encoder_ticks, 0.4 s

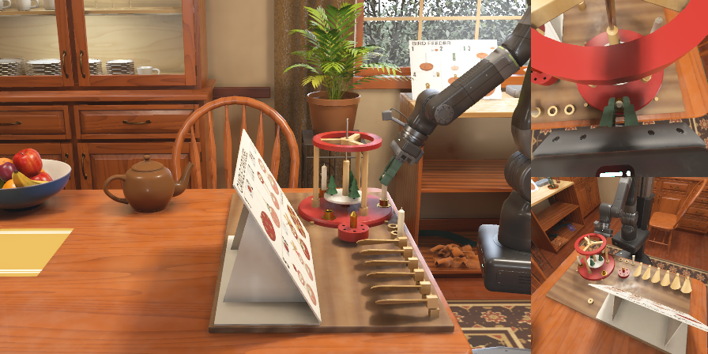R joints -13 7 123 -2 20 3, 427 14 867, 49 10 -86, 20 -98 0, 13. Torso joints 308. Base. Camera 375 1691 1382, 21 -93 -29, -98 -21 -1
1902,2124,3443,2030,2281,2078,13,308,0,0,2048

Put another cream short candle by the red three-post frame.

1902,2124,3443,2030,2281,2077,24,308,0,0,2048
